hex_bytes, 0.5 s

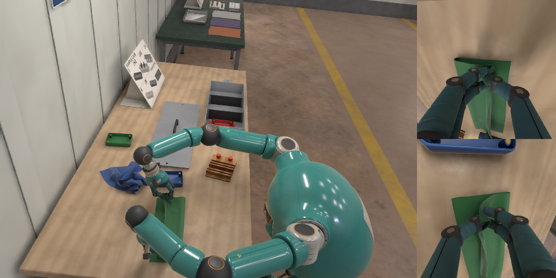R -83 1045 1025, 41 91 2, 91 -41 5, 0, tips 0 -5 144, 12 2 145, -12 2 146. L -85 1053 762, 28 95 17, -96 27 9, 0, tips 0 4 146, 12 -3 148, -12 0 145. Base. Camera 1087, 5 58 81, 100 -8 0

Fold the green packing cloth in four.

800800800800800800FFF8008008008008008008008008008417D17C2A577AF630FF7800800800800800800800800800800800800
